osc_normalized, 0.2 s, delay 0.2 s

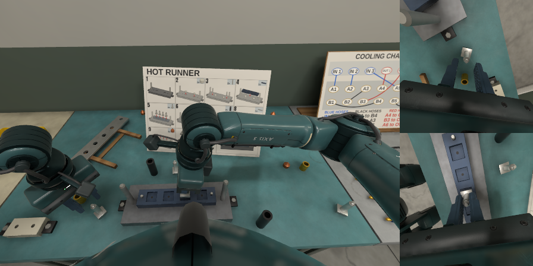R 315 32 112, 0 20 -98, 100 0 0, 13. L 294 275 86, 0 0 -100, -78 62 0, 32. Base. Camera 110 -3 507, 70 -2 -71, -3 -100 0

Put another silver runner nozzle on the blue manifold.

[0.000, 0.002, -0.032, 0.000, 0.000, 0.000, 1.00, -0.003, 0.000, -0.098, 0.000, 0.000, 0.000, 1.00, 0.000, 0.000, 0.000]
